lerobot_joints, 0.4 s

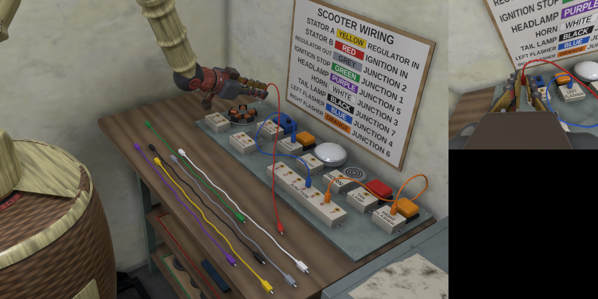R joints 79 46 37 71 30 -42 0, 107 -842 159, -16 -89 -43, -94 27 -21, 11. Torso joints 386. Base. Camera -707 133 806, 58 -59 -56, -71 -71 0
{"j1.pos": 78.6, "j2.pos": 45.9, "j3.pos": 37.4, "j4.pos": 71.3, "j5.pos": 29.6, "j6.pos": -41.7, "j7.pos": -0.2, "grip.pos": 8, "t1.pos": 386.0, "forward.pos": 0.0, "left.pos": 0.0, "turn_left.pos": 0.0}

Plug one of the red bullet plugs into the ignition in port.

{"j1.pos": 78.5, "j2.pos": 56.6, "j3.pos": 36.6, "j4.pos": 63.6, "j5.pos": 29.1, "j6.pos": -51.1, "j7.pos": -10.3, "grip.pos": 0, "t1.pos": 386.0, "forward.pos": 0.0, "left.pos": 0.0, "turn_left.pos": 0.0}
